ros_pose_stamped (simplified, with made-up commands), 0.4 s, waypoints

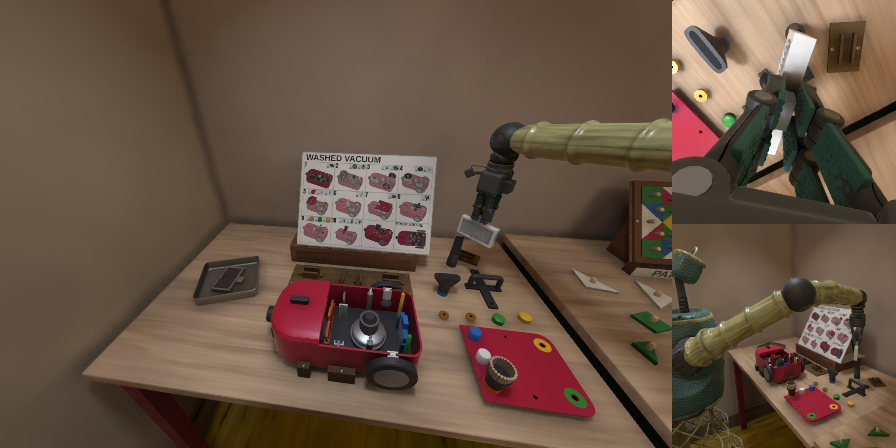R 905 -192 260, 2 -1 -100, 79 -62 2, 11. Base. Camera 136 29 629, 81 28 -52, 33 -94 0
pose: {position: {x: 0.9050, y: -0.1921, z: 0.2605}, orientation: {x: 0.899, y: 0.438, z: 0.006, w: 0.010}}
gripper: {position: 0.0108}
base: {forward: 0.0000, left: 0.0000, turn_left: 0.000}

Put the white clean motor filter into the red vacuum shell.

pose: {position: {x: 0.7776, y: -0.1184, z: 0.2528}, orientation: {x: 0.939, y: 0.344, z: 0.005, w: 0.007}}
gripper: {position: 0.0070}
base: {forward: 0.0001, left: 0.0000, turn_left: 0.000}
